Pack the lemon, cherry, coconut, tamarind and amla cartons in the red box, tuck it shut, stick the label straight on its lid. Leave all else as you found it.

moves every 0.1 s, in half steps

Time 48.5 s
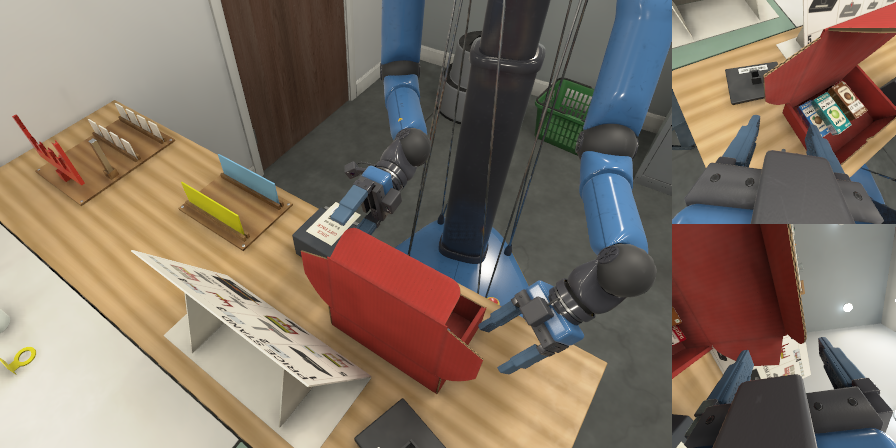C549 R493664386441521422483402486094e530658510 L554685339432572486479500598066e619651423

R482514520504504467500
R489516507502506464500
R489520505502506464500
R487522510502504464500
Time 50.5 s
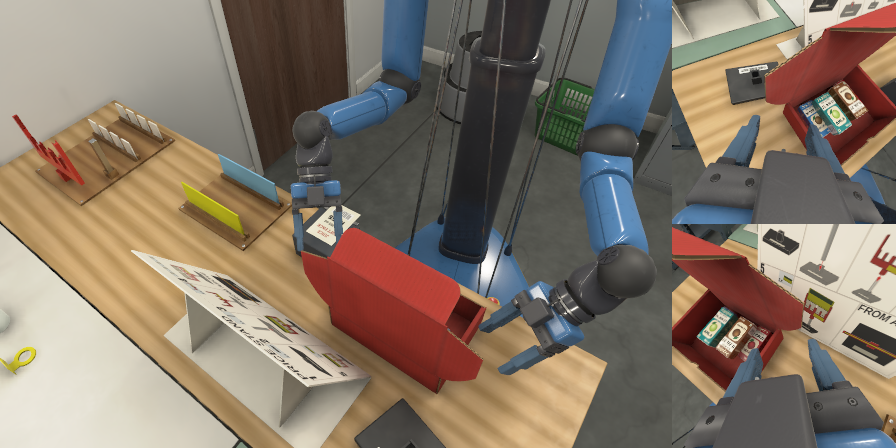C549 R481685395503572431400499495066e529659497 L554686339432572486479500598066e619651423

hold
R500500502500500500500
hold
hold
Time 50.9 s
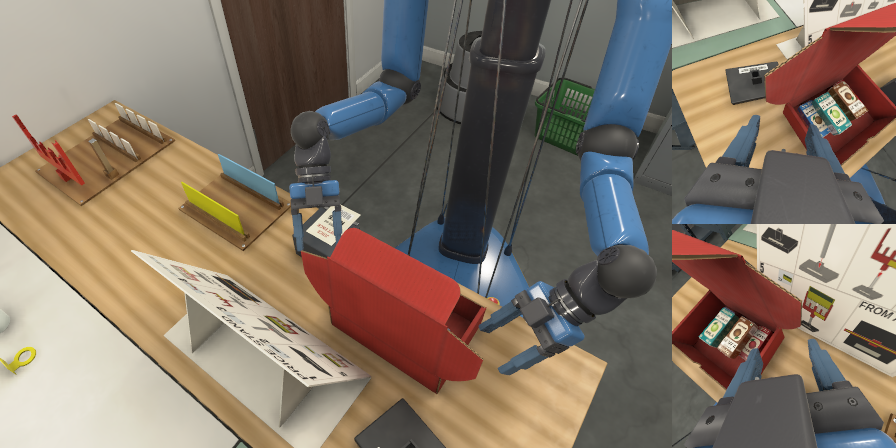C549 R481685396503572431400500496066e529659497 L554686339432572486479500598066e619651423

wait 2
R500502500
R502504500
hold
R500500500
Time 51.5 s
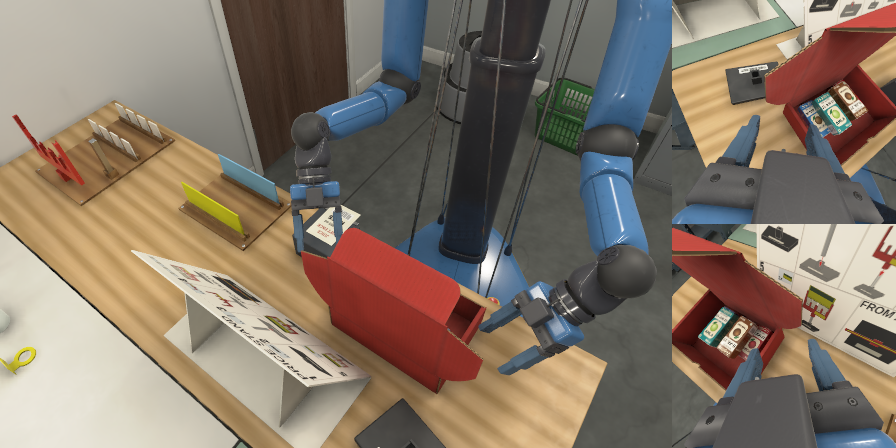C549 R481686395503572431400500496066e529659497 L554686339432572486479500598066e619651423

hold
hold
R494500465498500500500 L466502486498500500500
R487500429 L432504472498498502500
R490500419 L420502472498498502500
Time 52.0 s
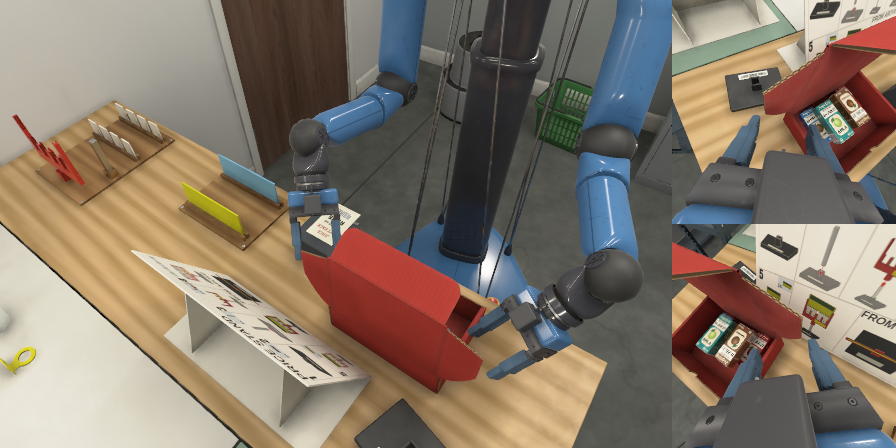C549 R480686388503571430400500496066e525659492 L547686336432572485479500598066e615649419

R499500428500502502500 L429502481
R517498462498508500500 L456498505500492500500
R534498498498516500500 L488496530500484500500
R542498515500522500500 L501496544498478500500
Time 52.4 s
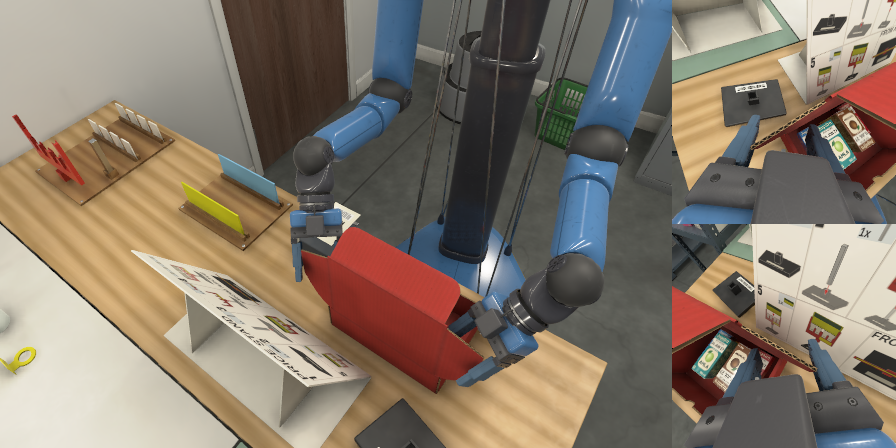C549 R482687378498572430400499502068e524658488 L537687336433572481472500596067e612648420

R546496510500524500460 L496496549498474502460
R546496498498528500460 L486498546500472502460
R539500493498530500460 L484502536502470500460
R527502493500534498500 L487504522502466500500
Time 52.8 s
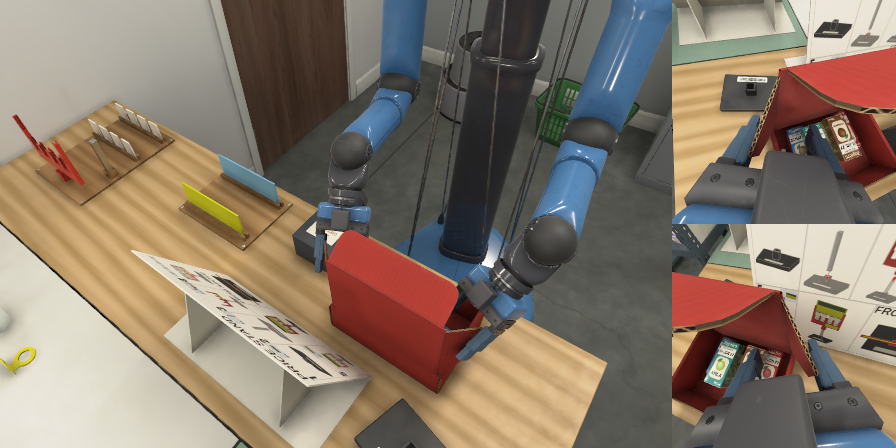C549 R491686380483571432403499523060e528659493 L536686345438571467453500588066e614654432

R511502495502536498460 L493504509500464500500
R500500498500536500462 L500500498500464500460
R492498499500536500500 L503500494500464500468
R492498501500536500500 L503500494500464500500
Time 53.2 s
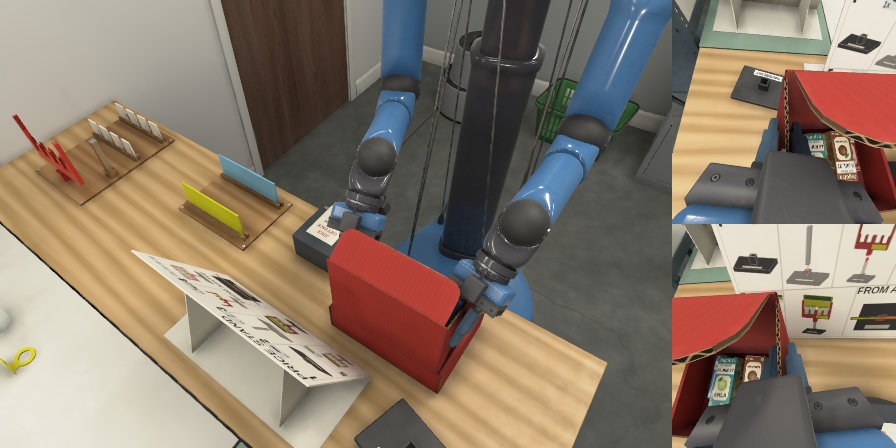C549 R491686380465571439413500549009e529659492 L536686344450571451430501572013e613655437

R496498500498532500500 L500500498500466502500
R498498500498520500500 L498500502500480500500
hold
L500500500502500500497
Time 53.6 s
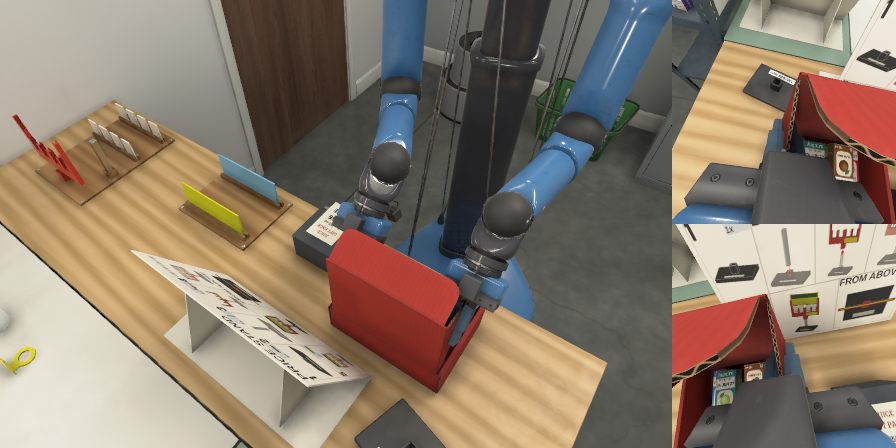C549 R490686380456571445422500563007e529659490 L537686344459571443419500559007e612655438

R498498500
R498498500500500500500 L500500502500502500500
hold
R502500504496502502500 L501502506495502505500
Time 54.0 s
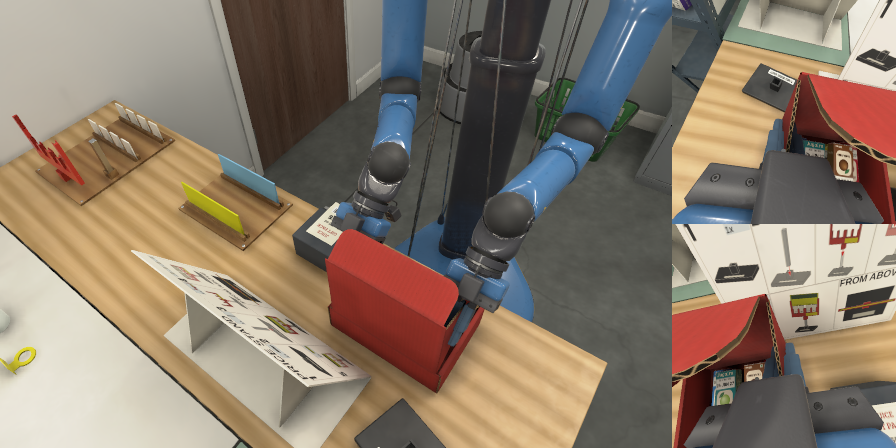C549 R490686380456571445422500562007e529659490 L536686344458571444420500560006e612655437

R507504509489502507500 L503504512488504514500
R512506515485502512500 L506506517480508519500
R514508518483502512500 L508508519478508521500
R514510516482500514500 L508510519479506523500
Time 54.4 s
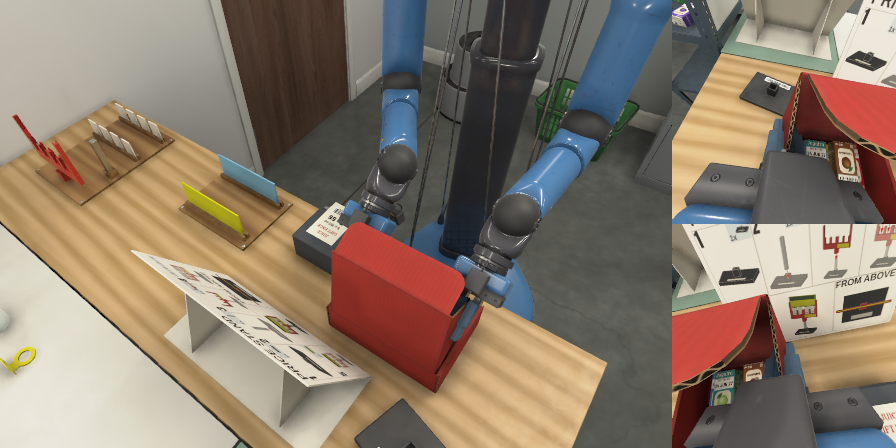C549 R492688382450561439423500564007e530659498 L538687347449559437422500563007e619657445

R514512516480500515500 L508510519479504525500
R514514516478498517500 L508512519479504525500
R514514516478498517500 L510514519479502523500
R514516514478498517500 L510516519481500523500
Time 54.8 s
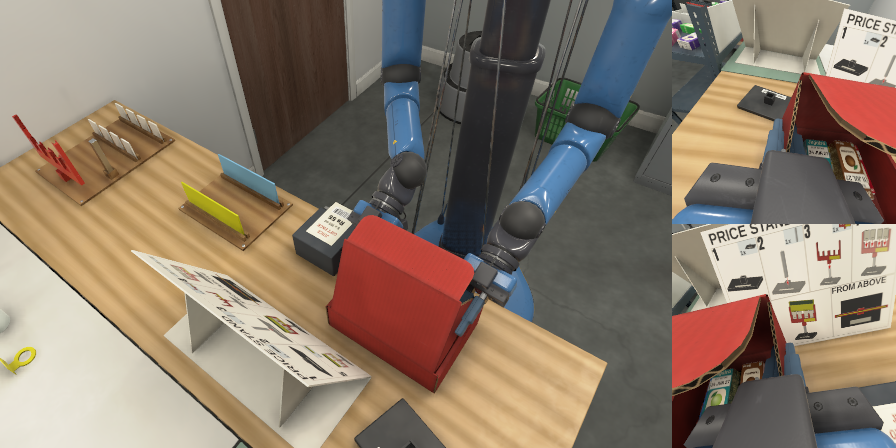C549 R494691386443542429422501563007e530659507 L541690350441539429424500564007e626659453

R514518512480496517500 L510518519483500522500
R512518513482496516500 L512520515484498520500
R511520511482498514500 L508520515488498516500
R509520509484498514500 L506520515490498513500
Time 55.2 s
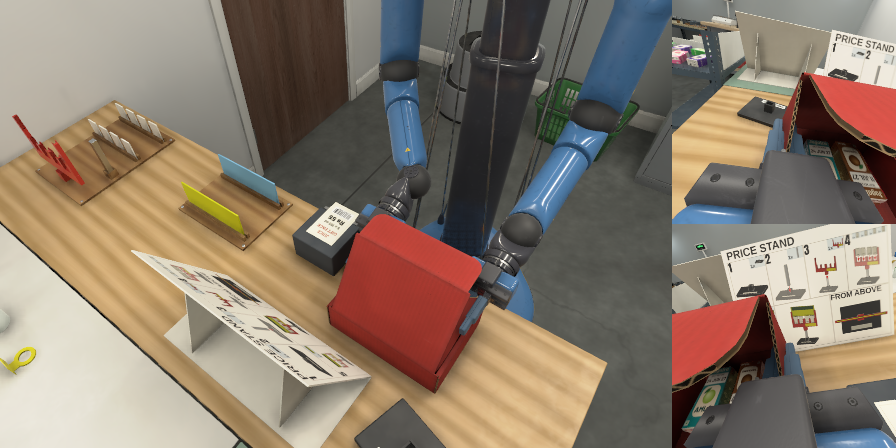C549 R497694389440523423421501562007e530658511 L543693353438519424423501564007e628659456

R507520509484498516500 L508524515490494513500
R507522509482498514500 L510526513489492511520
R507516505489500509500 L507520509495496505500
R502508502498500502500
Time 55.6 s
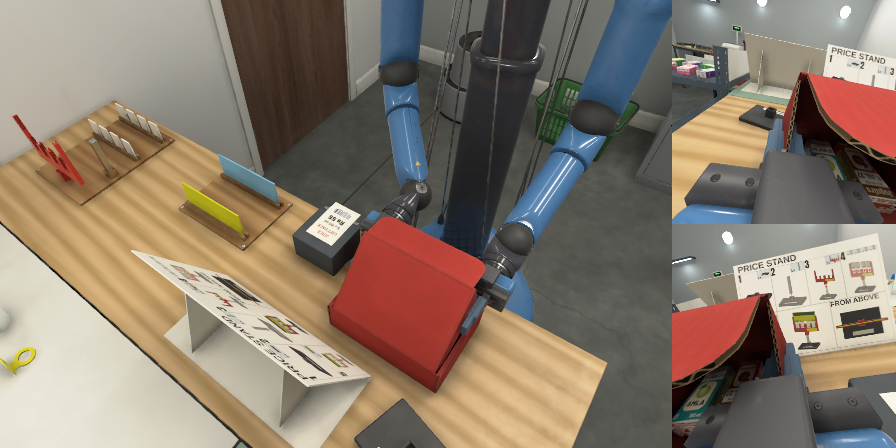C549 R498697391439506421421500561007e529658509 L544697355440504420420500560006e628659456

L504508501
hold
hold
L502500498502500500500
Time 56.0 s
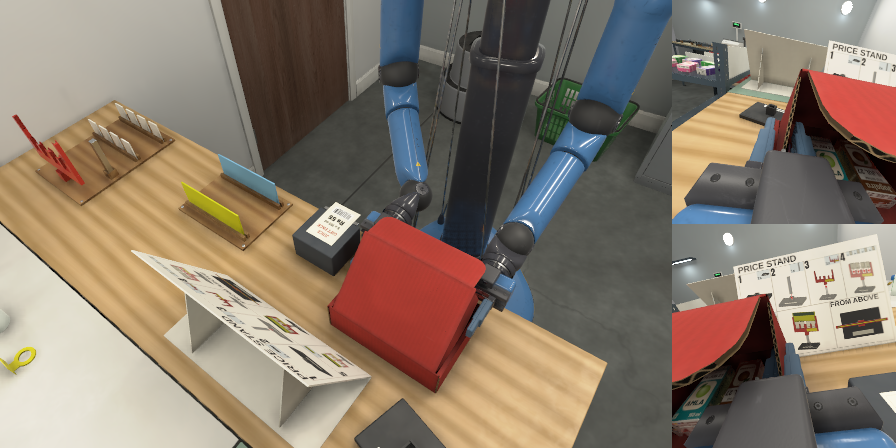C549 R498697391440506421420500561007e529659509 L545697356440507420420500560027e628659456

hold
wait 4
L500500498
hold
hold
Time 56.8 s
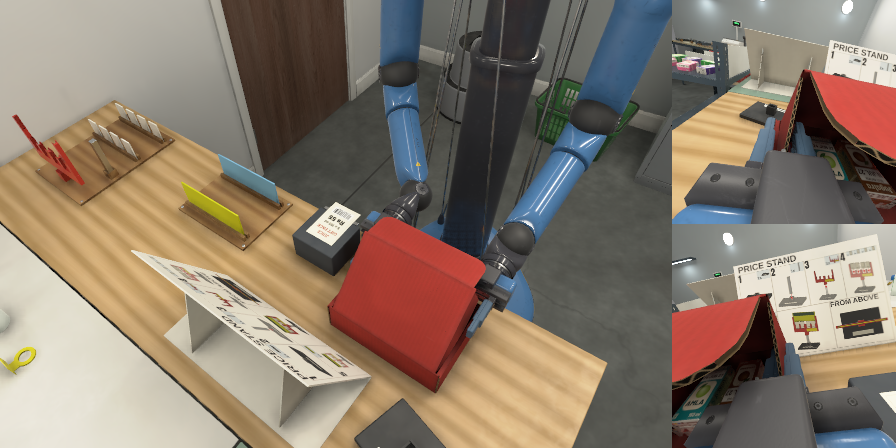C549 R498697391440506421420500561007e529658509 L545698355440507421420500560027e628659456

hold
L528498535
L555498568
L565496567505500495500
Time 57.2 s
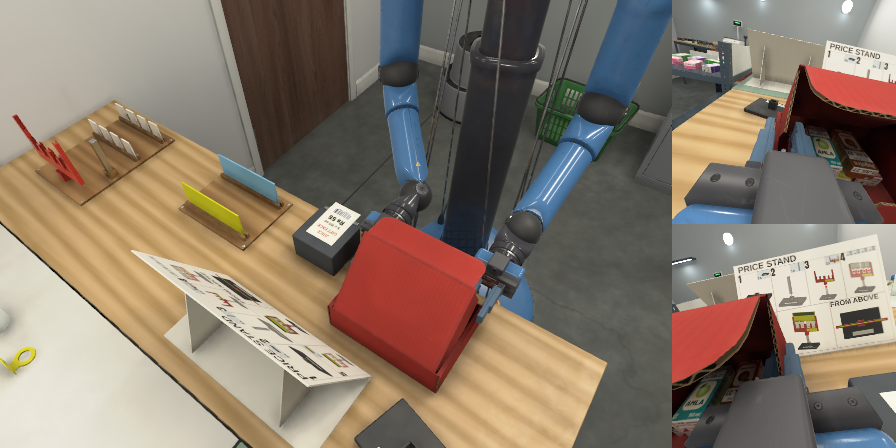C549 R498697391440506421420500561007e529658509 L553697364440508421420500560027e634659463

L561494541511498491500
L555494505520498485500
R500504498 L547496476526498481500
L531494460526504479500
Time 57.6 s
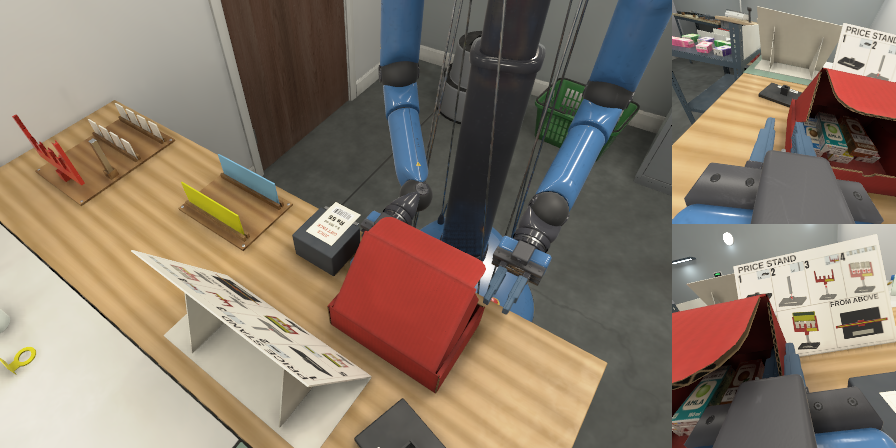C549 R498697391439506421420500561007e529658509 L564696364443528423420500560027e641657473

L512492454524512479473
L491488443520520479500
L474490435515524478500
L466488436513526478500
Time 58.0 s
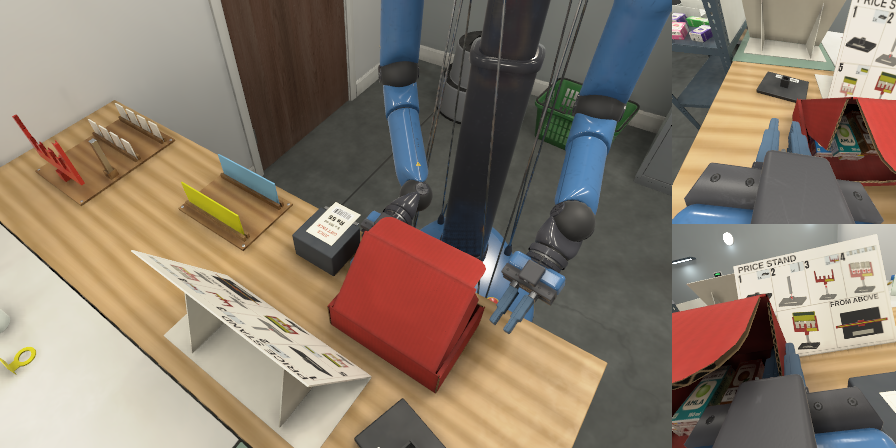C549 R498697391439506421420500561007e529658509 L561693352438547437430504572010e632659463

L465488442515526478500
L460486455515526478500
L456482471513526478500
L453482492513526476500
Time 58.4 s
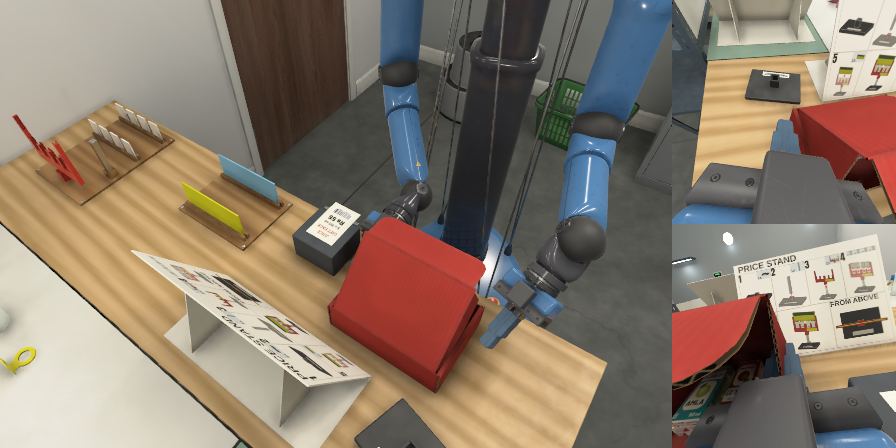C549 R498697391439506421421500561007e529658509 L552690343436563455447506585000e623658444

L449482508513526478500
L445480525513528478500
L444480537513528478500
L441478548511526478500
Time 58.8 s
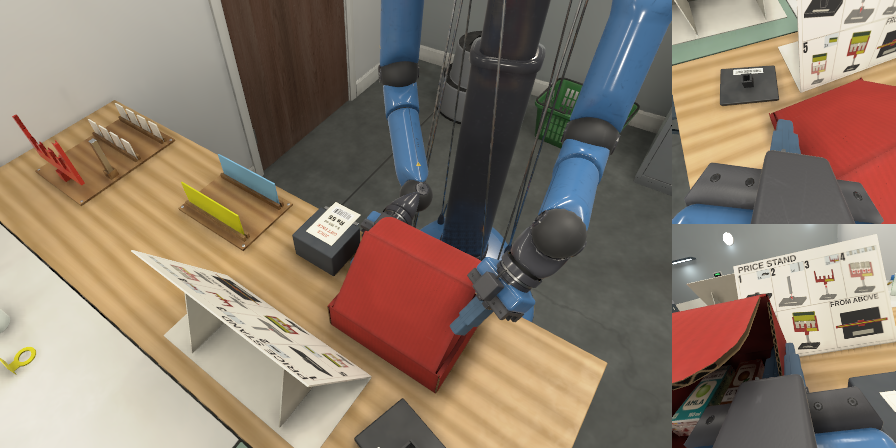C549 R498697391439506421421500561007e529658509 L540686350441577475466505594000e615654433

L440478554511526478500
L440478556514528480500
L448482555514526480500
L475502545506516487500
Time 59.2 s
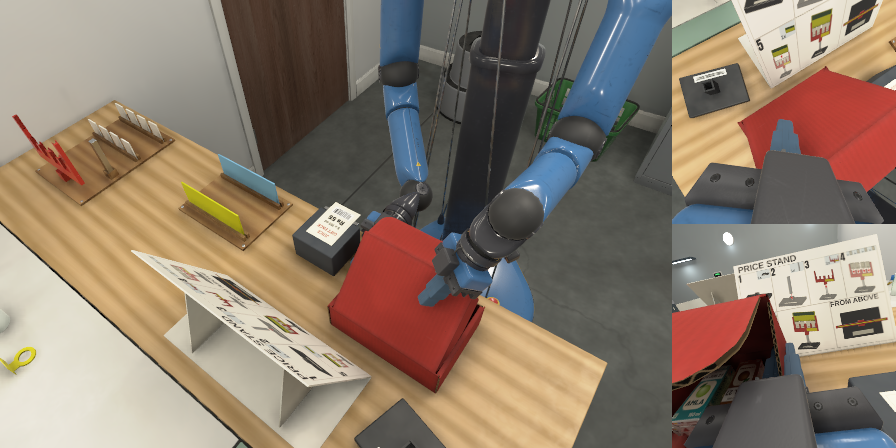C549 R498697391439506421420500561007e529658509 L528681362450586492485501599000e606650427

R500504498502500500519 L500520534
L508518519
hold
L502504502502500500500
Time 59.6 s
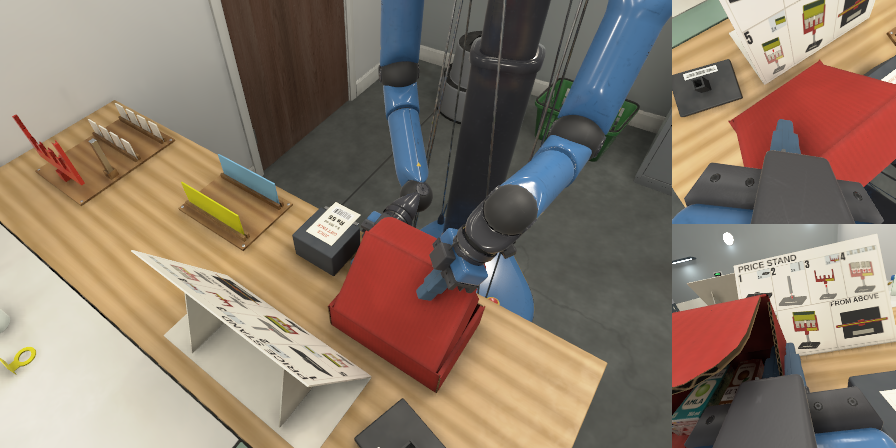C549 R499698391440506421420500560015e529659509 L529684365451587492486501599000e607651430

hold
hold
hold
hold
hold
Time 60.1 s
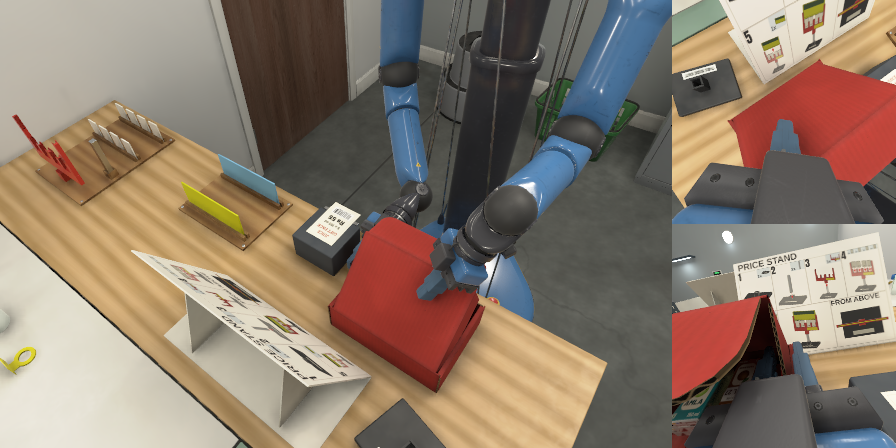C549 R498698391440507421420500561026e529659509 L529684365451587493486500599000e607651430

R527498539
R553498574500500498500
R546496579505500495500
R521494570513500492500
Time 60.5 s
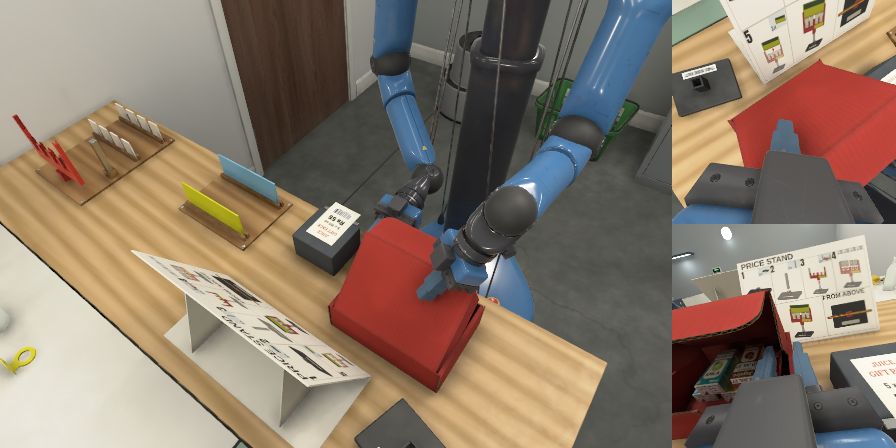C549 R507697405440511421420500561026e525657519 L529684365451587493486500599000e607651430

R493496555522502485500
R477494543528504480474
R491488541528500480500
R516486544530496482500 L502504502
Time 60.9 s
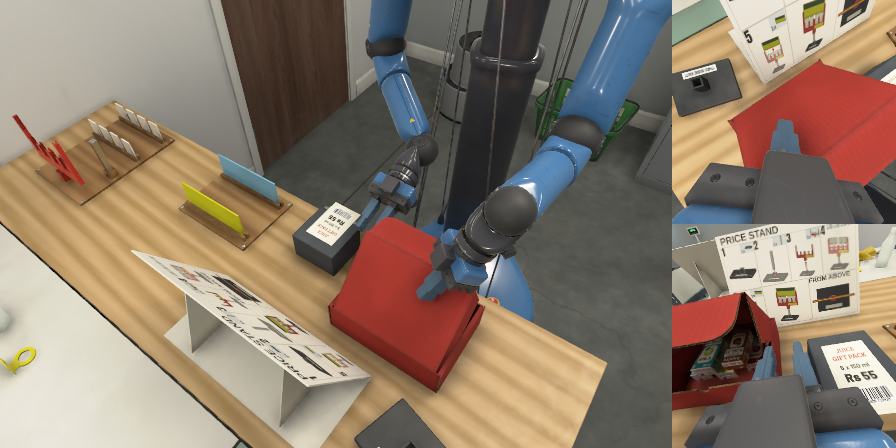C549 R505695415442535426421499561026e523652532 L529684365451587493486500599000e607651430

R541488537533492486500 L507514509
R556492529533490488500 L512526517
R561494521533488488500 L514534518
R560494511533488486500 L514534518
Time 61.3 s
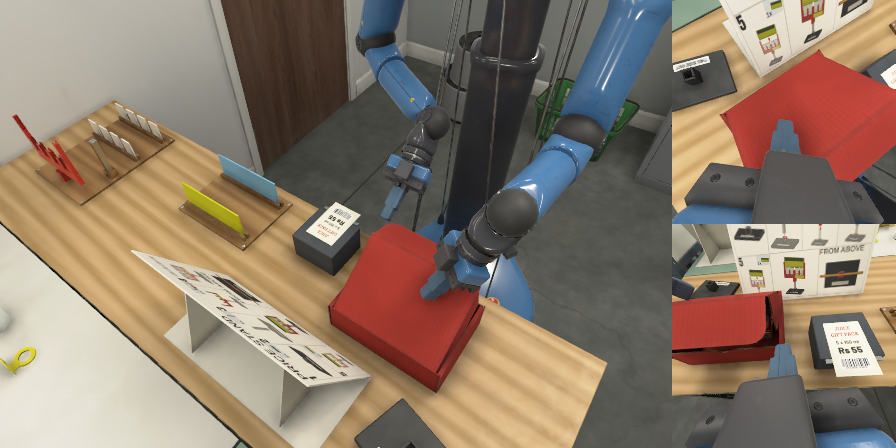C549 R517693421453558433416493553000e517650535 L531690369451587493486500599000e609653433

R558492495532490484500 L507522511
R554492483532492482500
R549492472532490480500 L500502500
R542492463530490480500
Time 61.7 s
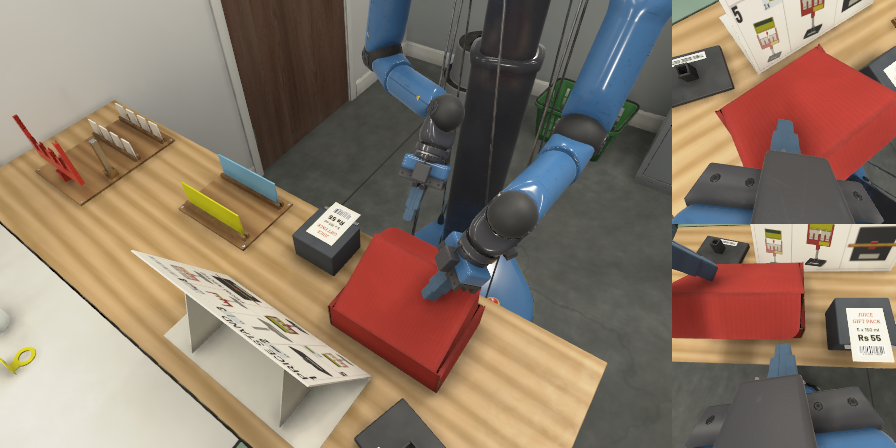C549 R528692417467578446411493545000e520655525 L532691370451587493486500599000e611654435

R535492459530488480500
R533492460528486480500
R532492462526482481500
R526492467522480483500
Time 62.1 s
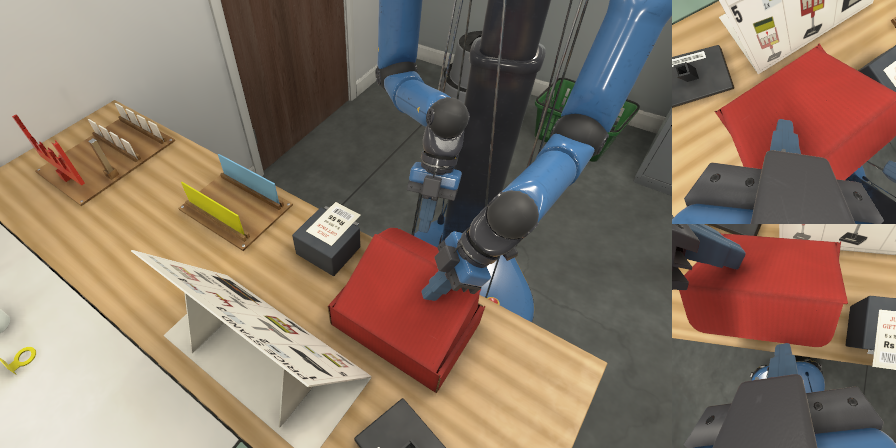C549 R535690408485591461406499533000e528659508 L532691370451587493486500599000e611654435

R516494480513488490500
R505498493506496497500
hold
hold
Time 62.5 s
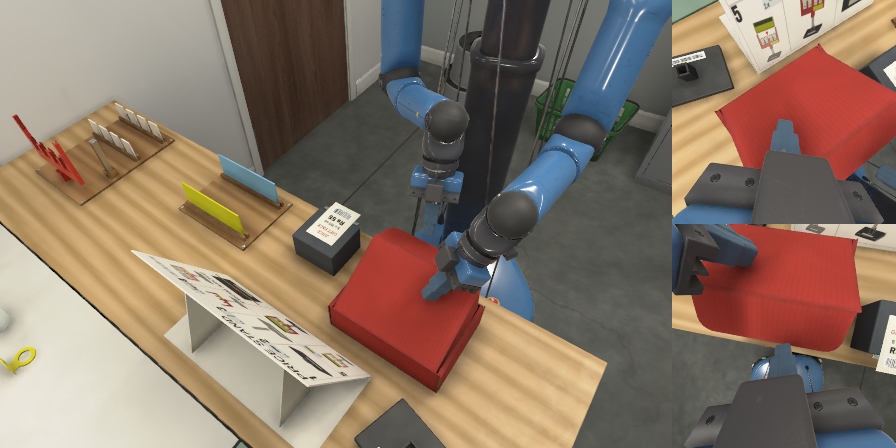C549 R537689406489593464404500529000e529659502 L532692370451587493486500599000e611654435

R494522497
R489544491500502500500
R486544486
R486534482
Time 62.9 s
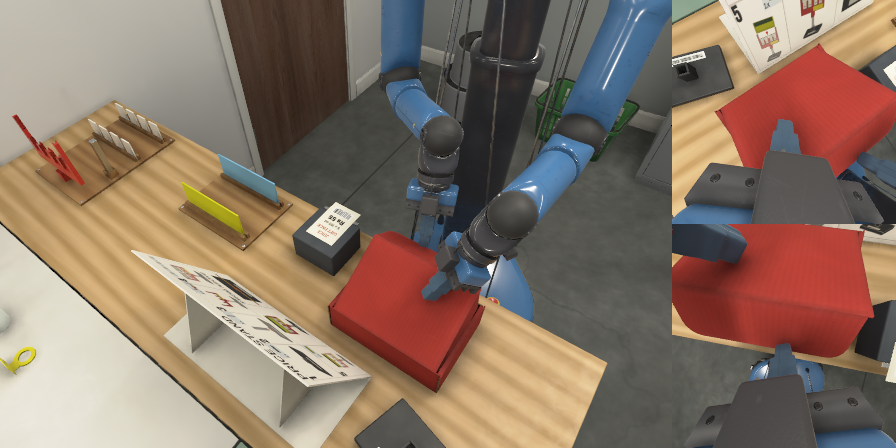C549 R534697404489593465405500530000e529659503 L532692370451587493486500599000e611654435

R481526478
R479520474
R476512469
R478506468
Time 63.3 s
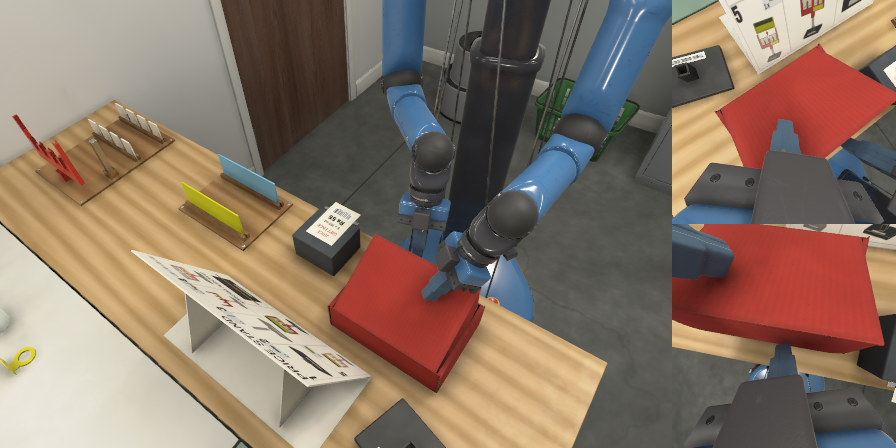C549 R530701399489593465405500530000e530659499 L532691370451587493486500599000e611654435

R485500480
R493498491498500500500
hold
hold
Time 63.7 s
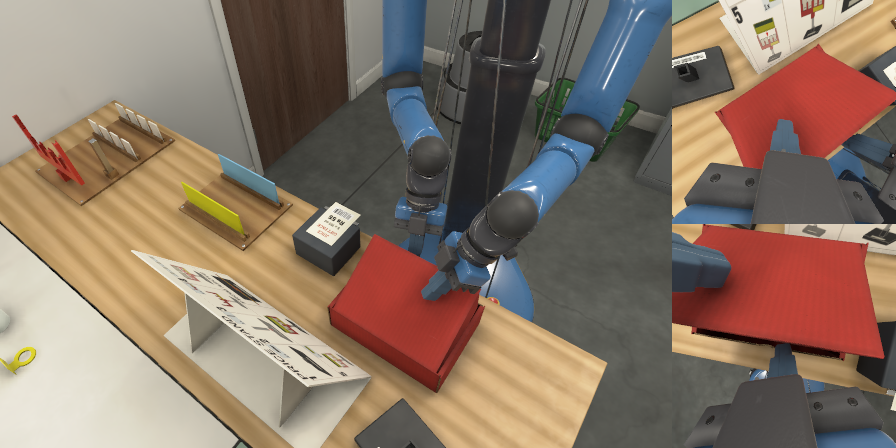C549 R529702397489593465405500530000e530659497 L532691370450587493486500599000e611654435

R500510500 L502510504
R502522502 L505518507
R502528502 L507522507
R502526500 L505522505
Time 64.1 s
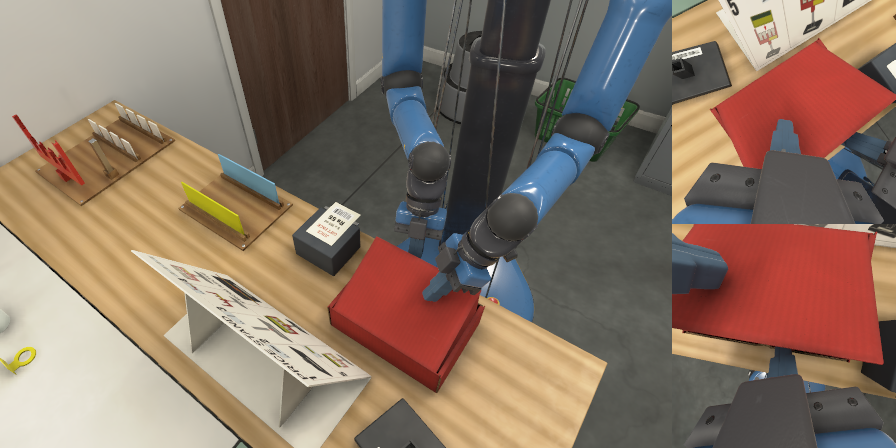C549 R529706398489593464405500530000e530659498 L533695371450587493486500599000e612654436

R500516500 L505520505
R502504502 L504520503
R509490521 L504520503
R513478543499500504530 L503520506
